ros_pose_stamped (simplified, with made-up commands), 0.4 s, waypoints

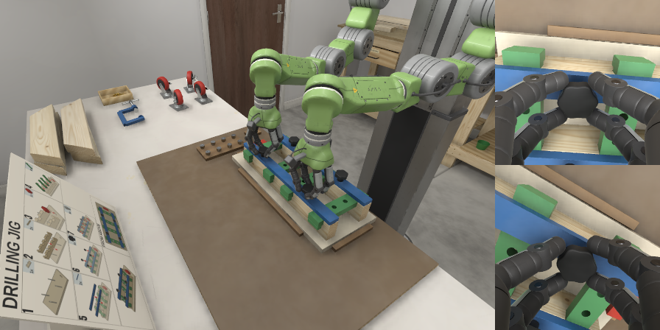R 585 -73 987, 0 0 -100, 51 -86 0, 18, tips 18 -17 147, 18 16 147, -18 15 147, -18 -17 147. L 586 138 986, 0 0 -100, 6 -100 0, 16, tips 19 16 146, 18 -16 146, -18 -16 146, -18 16 146. Base. Camera 997 521 1481, -40 -68 -61, -85 52 -1
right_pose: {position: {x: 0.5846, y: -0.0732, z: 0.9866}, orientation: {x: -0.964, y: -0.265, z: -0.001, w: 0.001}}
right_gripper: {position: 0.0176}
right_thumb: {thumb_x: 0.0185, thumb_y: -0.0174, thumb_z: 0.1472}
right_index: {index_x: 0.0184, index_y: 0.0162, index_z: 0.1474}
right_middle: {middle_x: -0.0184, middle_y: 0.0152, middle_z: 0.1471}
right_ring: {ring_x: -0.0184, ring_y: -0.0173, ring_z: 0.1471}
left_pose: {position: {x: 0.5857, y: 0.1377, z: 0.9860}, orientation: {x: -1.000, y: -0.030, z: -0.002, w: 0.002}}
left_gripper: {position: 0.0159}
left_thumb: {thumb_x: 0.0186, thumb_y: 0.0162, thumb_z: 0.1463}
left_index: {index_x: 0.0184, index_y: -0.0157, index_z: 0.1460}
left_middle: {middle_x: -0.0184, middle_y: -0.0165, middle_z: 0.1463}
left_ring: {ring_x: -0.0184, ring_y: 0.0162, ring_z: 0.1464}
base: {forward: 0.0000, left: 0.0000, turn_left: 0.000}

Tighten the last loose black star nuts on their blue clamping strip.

right_pose: {position: {x: 0.5843, y: -0.0729, z: 0.9859}, orientation: {x: -0.996, y: 0.085, z: 0.000, w: 0.000}}
right_gripper: {position: 0.0000}
right_thumb: {thumb_x: 0.0185, thumb_y: 0.0056, thumb_z: 0.1359}
right_index: {index_x: 0.0184, index_y: -0.0155, index_z: 0.1303}
right_middle: {middle_x: -0.0184, middle_y: -0.0162, middle_z: 0.1302}
right_ring: {ring_x: -0.0184, ring_y: 0.0135, ring_z: 0.1312}
left_pose: {position: {x: 0.5855, y: 0.1378, z: 0.9860}, orientation: {x: -0.949, y: 0.316, z: -0.001, w: 0.001}}
left_gripper: {position: 0.0000}
left_thumb: {thumb_x: 0.0187, thumb_y: -0.0078, thumb_z: 0.1340}
left_index: {index_x: 0.0184, index_y: 0.0169, index_z: 0.1278}
left_middle: {middle_x: -0.0184, middle_y: 0.0172, middle_z: 0.1282}
left_ring: {ring_x: -0.0184, ring_y: -0.0184, ring_z: 0.1274}
base: {forward: 0.0001, left: 0.0001, turn_left: 0.000}
